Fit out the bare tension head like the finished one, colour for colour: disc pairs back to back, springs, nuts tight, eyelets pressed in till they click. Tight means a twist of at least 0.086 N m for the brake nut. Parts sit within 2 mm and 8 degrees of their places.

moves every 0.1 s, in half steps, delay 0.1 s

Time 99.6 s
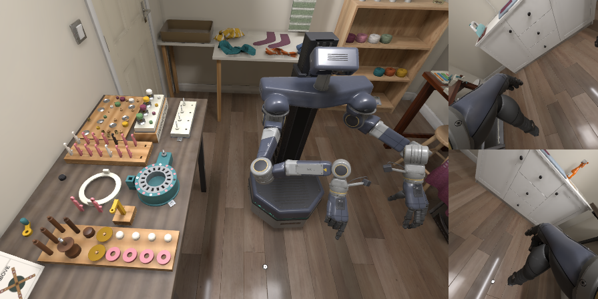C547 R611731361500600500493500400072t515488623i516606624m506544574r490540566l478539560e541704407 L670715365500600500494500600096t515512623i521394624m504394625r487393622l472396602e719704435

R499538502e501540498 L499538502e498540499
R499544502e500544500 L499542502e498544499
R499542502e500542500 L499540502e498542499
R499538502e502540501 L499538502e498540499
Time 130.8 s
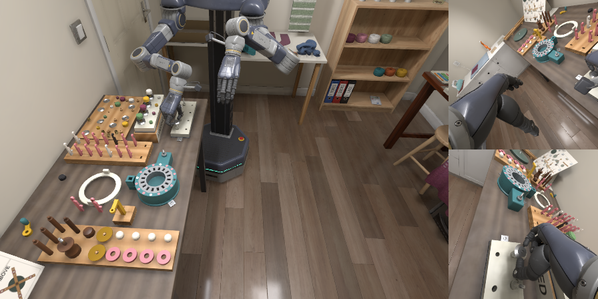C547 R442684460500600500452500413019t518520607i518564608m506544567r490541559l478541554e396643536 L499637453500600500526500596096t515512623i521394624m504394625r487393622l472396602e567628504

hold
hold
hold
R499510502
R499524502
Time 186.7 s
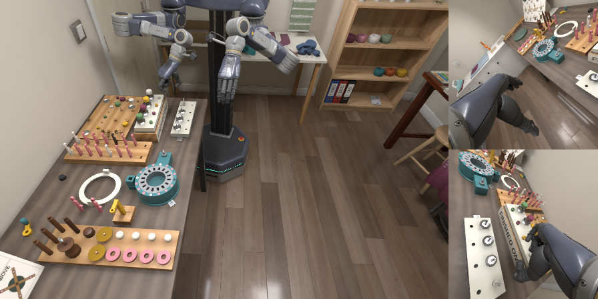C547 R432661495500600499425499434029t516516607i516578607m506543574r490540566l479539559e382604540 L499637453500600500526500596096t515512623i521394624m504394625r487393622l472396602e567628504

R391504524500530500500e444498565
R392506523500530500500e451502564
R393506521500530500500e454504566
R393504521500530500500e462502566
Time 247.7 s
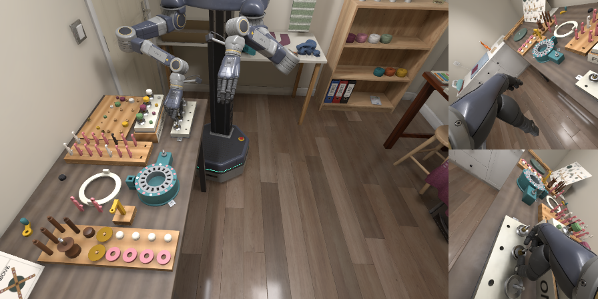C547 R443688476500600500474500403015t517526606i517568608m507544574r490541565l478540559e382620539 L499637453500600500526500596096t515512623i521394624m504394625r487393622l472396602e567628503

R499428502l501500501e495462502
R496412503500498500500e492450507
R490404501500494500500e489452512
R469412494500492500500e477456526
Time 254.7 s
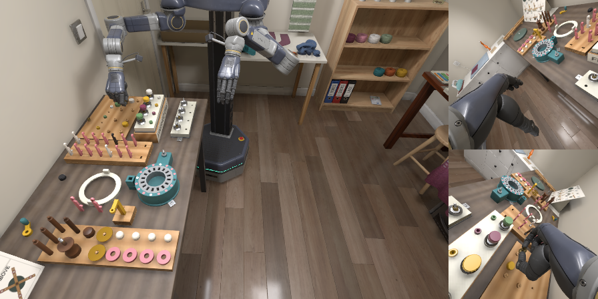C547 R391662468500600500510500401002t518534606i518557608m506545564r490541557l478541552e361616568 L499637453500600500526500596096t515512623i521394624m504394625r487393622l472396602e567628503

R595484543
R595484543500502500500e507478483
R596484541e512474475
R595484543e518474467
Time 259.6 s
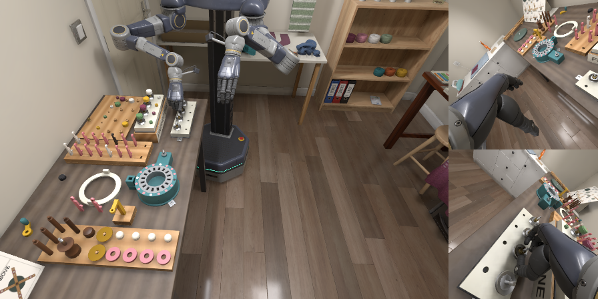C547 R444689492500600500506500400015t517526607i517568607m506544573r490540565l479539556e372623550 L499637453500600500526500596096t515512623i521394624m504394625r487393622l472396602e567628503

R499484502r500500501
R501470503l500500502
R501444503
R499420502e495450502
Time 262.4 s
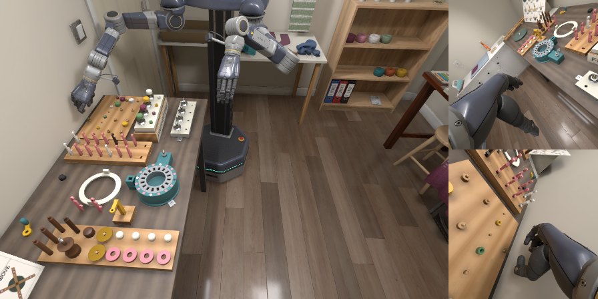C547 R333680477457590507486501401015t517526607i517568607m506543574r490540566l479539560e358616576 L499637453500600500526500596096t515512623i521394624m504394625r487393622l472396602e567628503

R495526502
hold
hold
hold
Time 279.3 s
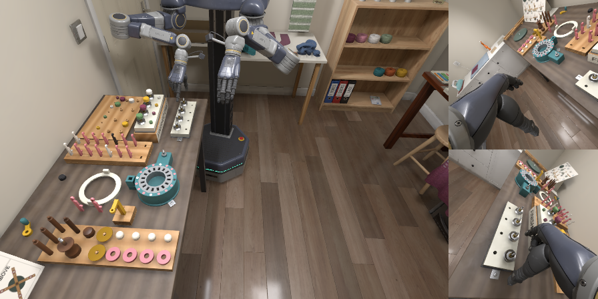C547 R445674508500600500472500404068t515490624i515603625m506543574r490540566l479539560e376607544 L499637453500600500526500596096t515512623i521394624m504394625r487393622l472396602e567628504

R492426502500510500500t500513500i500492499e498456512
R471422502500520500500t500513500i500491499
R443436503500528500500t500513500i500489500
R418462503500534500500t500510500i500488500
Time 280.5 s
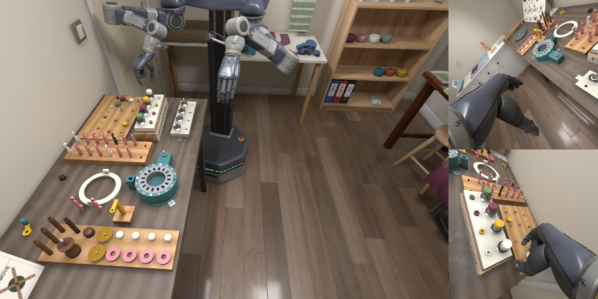C547 R403658508500600500424500435023t515520624i515573625m507543574r490540566l479539559e360602574 L499637453500600500526500596096t515512623i521394624m504394625r487393622l472396602e567628504

R402512503502534501500e489510537
R402512503499534502500e493512530
R404514504499536502500e495510522
R407522503499536502500e497510514
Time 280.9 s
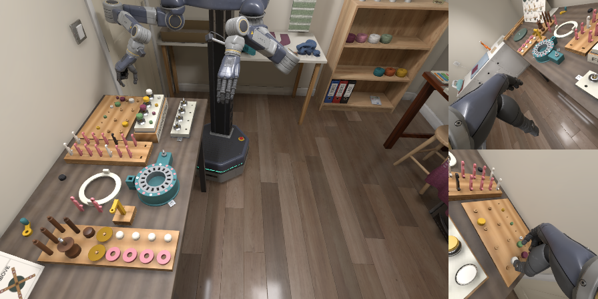C547 R379662508501600500408501460025t515519624i515575625m506543575r490540566l478539560e357604583 L499637453500600500526500596096t515512623i521394624m504394625r487393622l472396602e567628504

R414538503500534500500
R433556502500534500500
R458574502499534502500
R481576501499530502500e502544467
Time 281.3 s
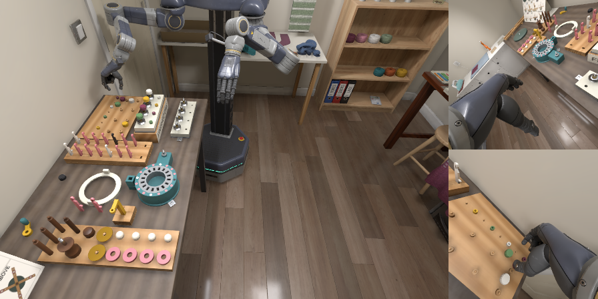C547 R360670509501600500401501486025t515519624i515575625m506543575r490540566l478539560e356609585 L499637453500600500526500596096t515512623i521394624m504394625r487393622l472396602e567628503

R495562502499520502500e506530469
R502540501500512500500
R504518502
hold
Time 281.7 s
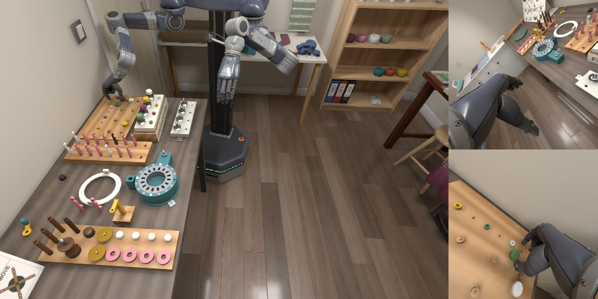C547 R357684509501600500400501503025t515519624i515575625m506543575r490540566l478539560e357616580 L499637453500600500526500596096t515512623i521394624m504394625r487393622l472396602e567628503

hold
hold
hold
hold
R501516503
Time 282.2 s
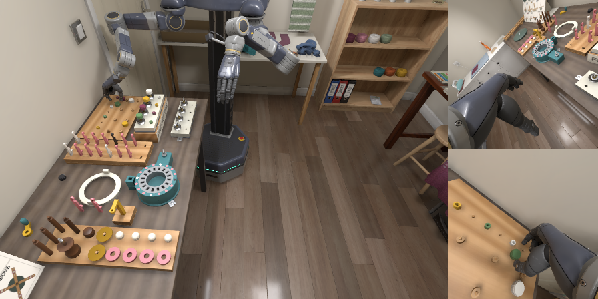C547 R357685509501600500400501504025t515519624i515575625m506543575r490540566l478539560e357617580 L499637453500600500526500596096t515512623i521394624m504394625r487393622l472396602e567628503

R501532503
R501532503
R502522501
R502512501
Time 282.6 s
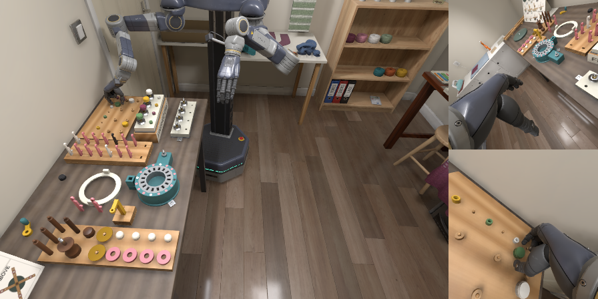C547 R357691509501600500400501504025t515519624i515575625m506543575r490540566l478539560e357620580 L499637453500600500526500596096t515512623i521394624m504394625r487393622l472396602e567628503

hold
hold
Rt500504500i500497500
Rt500505500i500496500
hold
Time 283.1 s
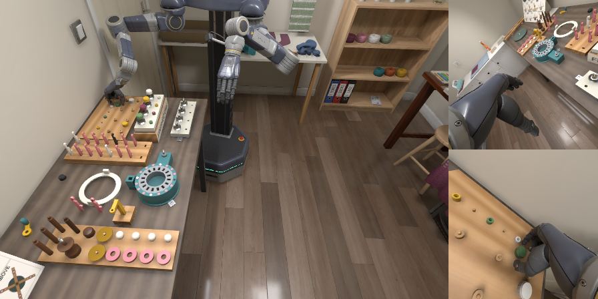C547 R357692509501600500400501504024t515520624i515575625m506543575r490540566l478539560e357621580 L499637453500600500526500596096t515512623i521394624m504394625r487393622l472396602e567628503

Rt500503500i500496500
Rt500503500i500496500
Ri500496500
Rt500503500i500495500
Rt500503500i500495500
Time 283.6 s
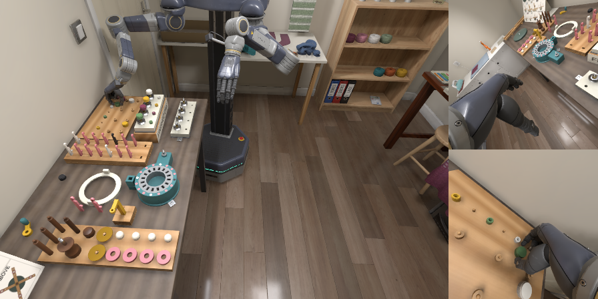C547 R357692509501600500400501504017t515526624i515571625m506543575r490540566l478539560e357621580 L499637453500600500526500596096t515512623i521394624m504394625r487393622l472396602e567628503

Rt500503500i500495500
Rt499503501i500494500
Rt499499500i500496499
R503500504500500500500t500504499i501493498m500500499r500500499l501500499
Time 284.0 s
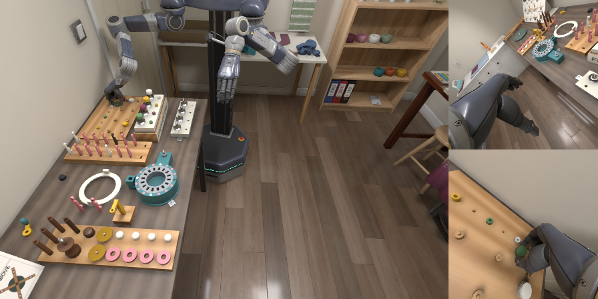C547 R357692509500600500400500504013t515528625i515568626m506543575r490540566l478539560e357621580 L499637453500600500526500596096t515512623i521394624m504394625r487393622l472396602e567628503

Rt501510497i501489497m500500497r500500497l501500497
Rt502515495i502486496
R502498501t502514496m500500497r500500497l501500497
R502490501t501514496i502486496m500500497r500500497l501500497
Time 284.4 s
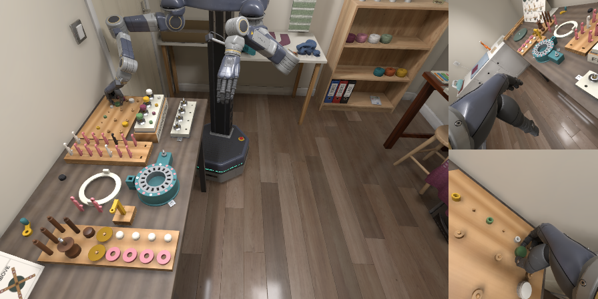C547 R357692509500600500400500504011t515529624i515566625m506544572r490540564l479539558e357621580 L499637453500600500526500596096t515512623i521394624m504394625r487393622l472396602e567628503

R500478500m500500497r500500497
R499458502m500500497r500500497l500500498e499474502
R501438503500498500500m500500497r500500497l500500498e498464504
R504420500499488502500e498456508 Le496502498
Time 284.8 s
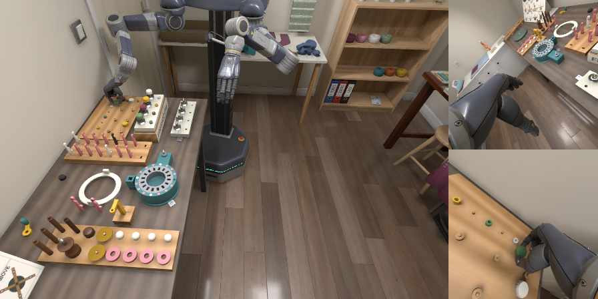C547 R357687509501600500400501503011t516529624i515566625m507544569r490540561l479539555e357618580 L499637453500600500526500596096t515512623i521394624m504394625r487393622l472396602e567627504

R514412496500478500500m500500497r500501497l500501498e499452515
R531414485500470500500e502452505
R551428473500464500500m500500497e505462491
R566448463500462500500e508474473
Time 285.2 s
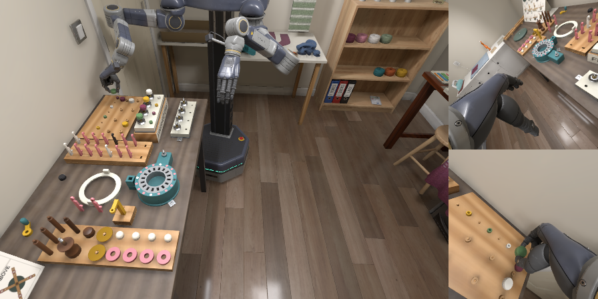C547 R360669507500600500401500489011t516529624i515566625m507544565r490541557l479540552e357608583 L499637453500600500526500596096t515512623i521394624m504394625r487393622l472396602e567628503

R578470458500464500500m500501498r500501499l500501499e511486458
R582482454500464500500
R582486454500462500500
R582486454500462500500r499502499l500501500e516498450
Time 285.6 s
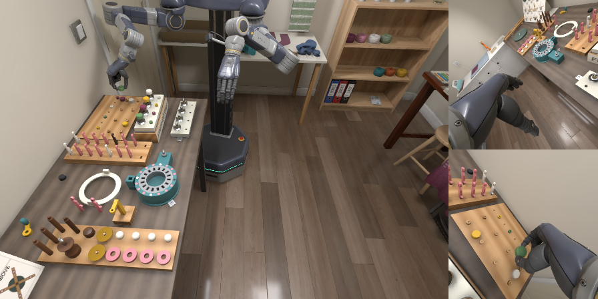C547 R376661498500600500408500461011t516529624i515566625m507545563r490542556l478541551e359604575 L499637453500600500526500596096t515512623i521394624m504394625r487393622l472396602e567628503

R583484457500462500500e522492448
R584484455498464499500e523492449
R582486454498464499500
R581486456498462499500
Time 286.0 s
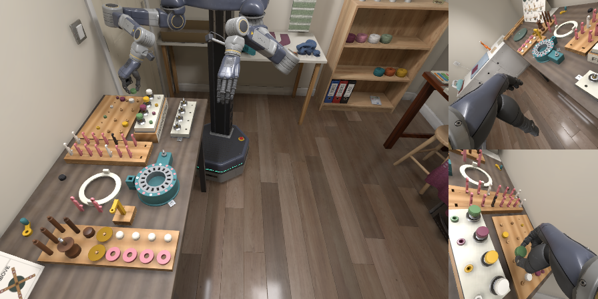C547 R395658488500600500423500437011t516529624i515566625m507545563r490543556l478542551e363603564 L499637453500600500526500596096t515512623i521394624m504394625r487393622l472396602e567628503

R581486456500462500500e530500450
R581486456500464500500e532498449
R581486456498464499500e532500454
R581486456498462499500e533502457
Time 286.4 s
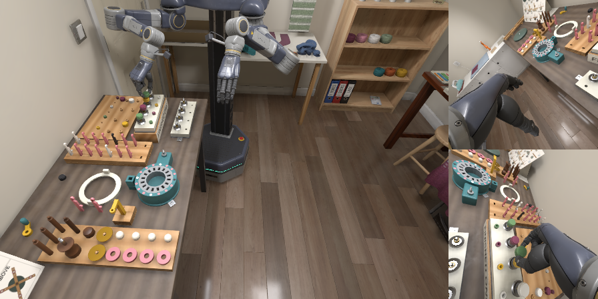C547 R413655477500600500444500417011t516529624i515566625m507545563r490543556l478542551e370602553 L499637453500600500526500596096t515512623i521394624m504394625r487393622l472396602e567628503

R581486456500462500500e539502453
R581490456500464500500e542508452
R580500458498464499500e539514458
R570528463498462499500
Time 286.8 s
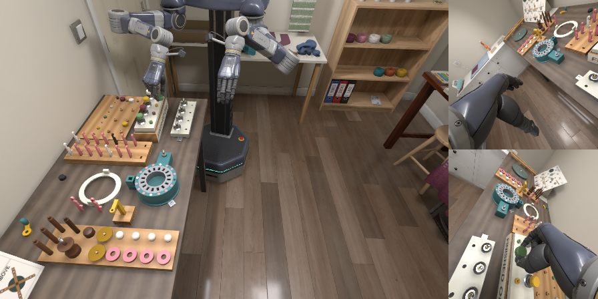C547 R431653467499600501469500405011t516529624i515566625m507545563r490543556l478542551e378603543 L499637453500600500526500596096t515512623i521394624m504394625r487393622l472396602e567628503

R553556470498462499500
R529578484498464499500
R509586496498466499500e491552504
R501576503498472499500
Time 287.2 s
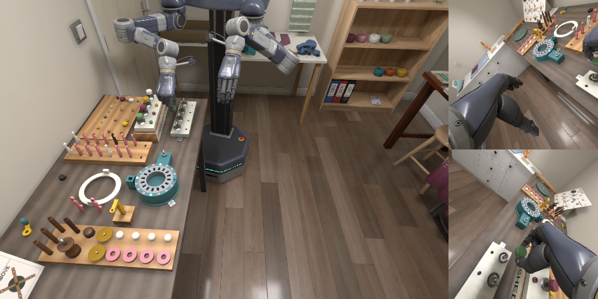C547 R443664460500600500498500400011t516529624i515566625m507545563r490543556l478542551e383612538 L499637453500600500526500596096t515512623i521394624m504394625r487393622l472396602e567628504

R498556504498480499500
R498532504500488500500
R498512504500496500500
hold
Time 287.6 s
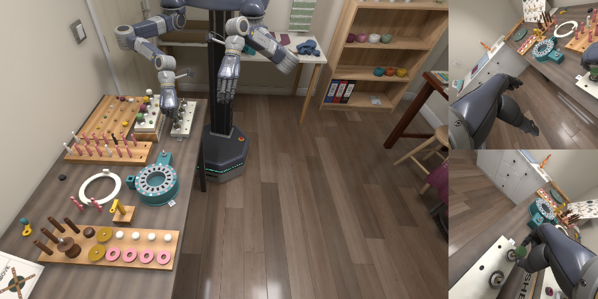C547 R443677460500600500514500401011t516529624i515566625m507545563r490543556l478542551e381619539 L499637453500600500526500596096t515512623i521394624m504394625r487393622l472396602e567628503

hold
hold
R500500504
R502500505
R502502505
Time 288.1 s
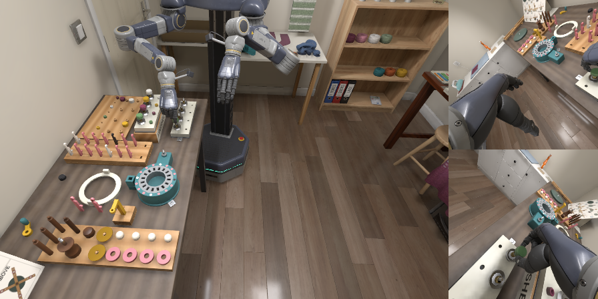C547 R443677460500600500514500401011t516529624i515566625m507545563r490543556l478542551e381619540 L499637453500600500526500596096t515512623i521394624m504394625r487393622l472396602e567628503

R501504503
R501504503
R499502502
hold
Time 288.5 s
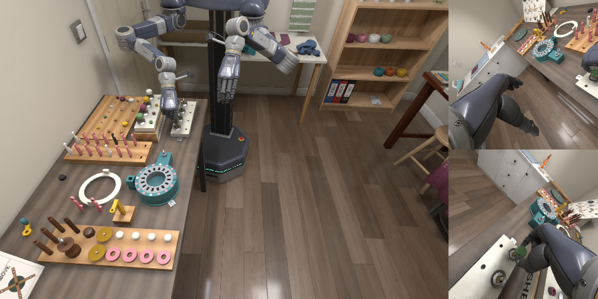C547 R444678460500600500514500401011t516529624i515566625m507545563r490543556l478542551e381620540 L499637453500600500526500596096t515512623i521394624m504394625r487393622l472396602e567628503

R499500502
hold
hold
R501504503
R501510503
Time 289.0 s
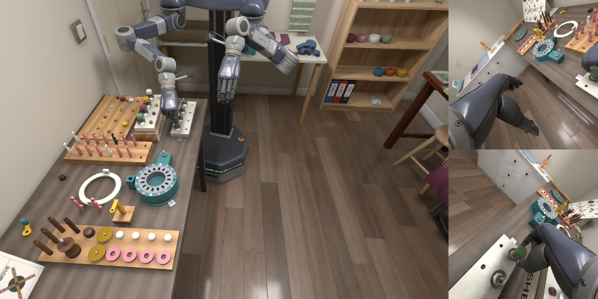C547 R444679460500600500514500401011t516529624i515566625m507545563r490543556l478542551e381620540 L499637453500600500526500596096t515512623i521394624m504394625r487393622l472396602e567628503

R501510503
R499506502500502500500
R499502502500514500500
R499500502500528500500e514490487
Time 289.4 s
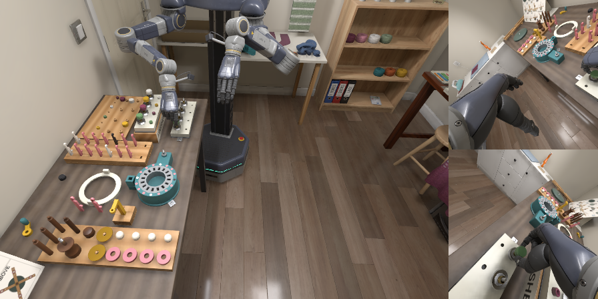C547 R444681460500600500512500401011t516529624i515566625m507545563r490543556l478542551e381621540 L499637453500600500526500596096t515512623i521394624m504394625r487393622l472396602e567628503

R499500502500548500500
R499498502500562500500
R499498502500552500500
R501498503499534502500
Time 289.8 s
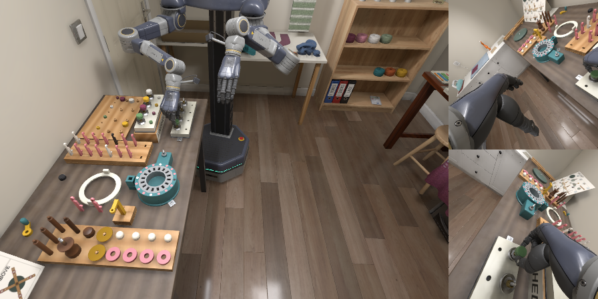C547 R444681460500600500476500403011t515529624i515566625m507545563r490543556l478542551e386620535 L499637453500600500526500596096t515512623i521394624m504394625r487393622l472396602e567628503

R500498504499518502500
hold
hold
R500494504515500494500t501511497i502490497
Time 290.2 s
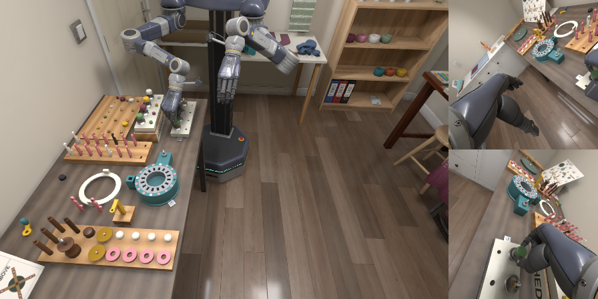C547 R444681460500600500464500407011t515529624i515566625m507545563r490543556l478542551e390621533 L499637453500600500526500596096t515512623i521394624m504394625r487393622l472396602e567628503

R498490508526498489500t500504499i500496499e507492495
R489488517532494488500t500499500i500499500e501490498
R479490525532490488500t500496500i500500499e489498508
R483492532523486492500t500494500i501499499e485504510
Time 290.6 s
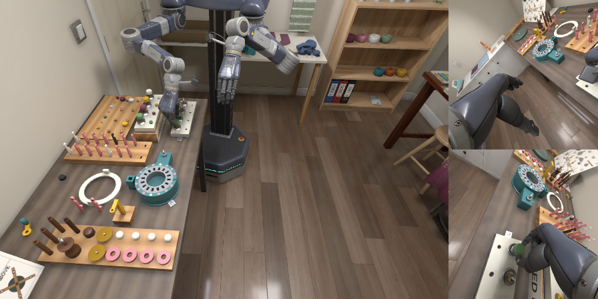C547 R442679462506598519467520408013t515530623i514571626m507545563r490543556l478542551e390619533 L499637453500600500526500596096t515512623i521394624m504394625r487393622l472396602e567628504

R496494532512486495500t500495500i501499499e485498510
R512498525504488497500e493500505
R523500517501488498500i501498500
R532500508500486500500
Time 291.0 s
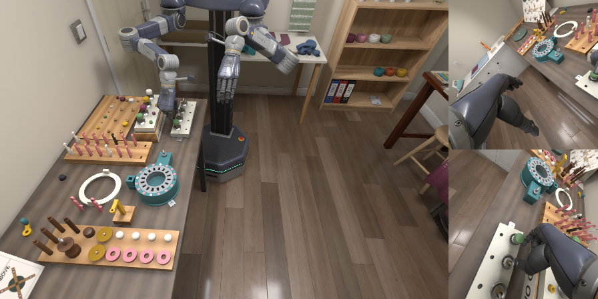C547 R441679468507596527476527407019t515525624i514572625m507545563r490543556l478542551e387619535 L499637453500600500526500596096t515512623i521394624m504394625r487393622l472396602e567628503

R539500499500486500500
R540502485501484498500
R525504475500486500500i500506501
R506504473500488500500i500508501
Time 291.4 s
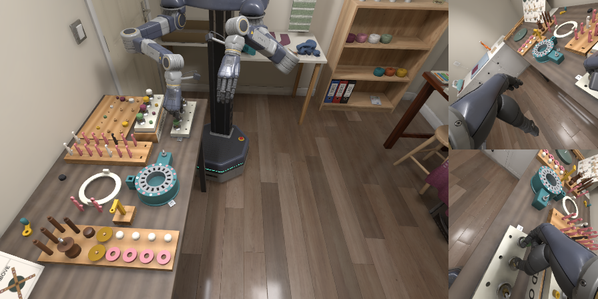C547 R448678467504596528486528405015t515524624i516565624m507545563r490543556l478542551e391620532 L499637453500600500526500596096t515512623i521394624m504394625r487393622l472396602e567628503

R487500477500488500500i499507501
R475498484498488499500i499502501m500500502r500499501l500499501
R465498492498488499500
R461500504500488500500
